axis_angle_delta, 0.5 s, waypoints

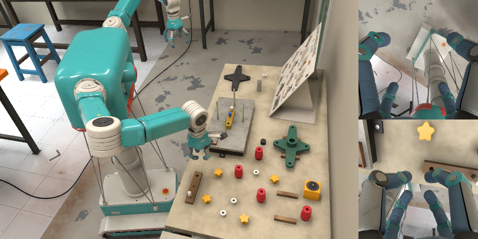R 426 -391 120, 3 11 -99, -82 -57 -9, 28, tips 0 -21 122, 20 0 123, 0 21 123, -21 0 123. L 340 318 213, -1 0 -100, 95 -32 -1, 95, tips 0 54 123, 54 0 123, 0 -54 123, -54 0 123. Base. Camera 458 -1177 983, -9 75 -66, 99 1 -13

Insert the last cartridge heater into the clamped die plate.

right position: -5.6 -10.6 -3.6; rotation: -0.65 0.23 -0.73 10.1; gripper: 2.8; thumb: 0.0 0.0 0.0; index: 0.1 0.0 0.0; middle: 0.0 0.0 0.0; ring: 0.0 0.0 0.0
left position: 0.0 0.0 0.0; gripper: 9.5; thumb: 0.0 0.0 0.0; index: 0.0 0.0 0.0; middle: 0.0 0.0 0.0; ring: 0.0 0.0 0.0
base: 0.0 0.0 0.0
